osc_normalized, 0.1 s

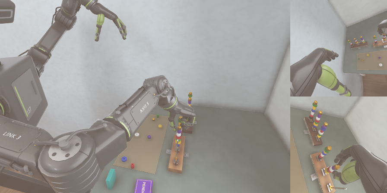R 627 -166 139, 0 0 -100, 99 17 0, 22, tips 15 28 124, 24 65 126, 6 66 125, -10 41 66, -22 40 59. L 425 141 438, 0 0 -100, -100 0 0, 96, tips 15 12 123, 21 -106 124, 4 -106 125, -13 -107 122, -28 -104 102. Base. Camera 393 -632 544, 19 86 -47, 97 -24 -4

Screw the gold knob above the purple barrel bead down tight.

[0.000, 0.000, 0.000, 0.000, 0.000, 0.000, 0.67, 0.001, 0.027, -0.002, 0.000, -0.037, 0.000, 0.000, -0.034, 0.000, 0.000, 0.000, 0.000, 0.000, 0.000, 0.000, 0.000, 0.000, 0.000, 0.000, 0.000, 0.000, -1.00, 0.000, 0.000, 0.000, 0.000, 0.000, 0.000, 0.000, 0.000, 0.000, 0.000, 0.000, 0.000, 0.000, 0.000, 0.000, 0.000, 0.000, 0.000]
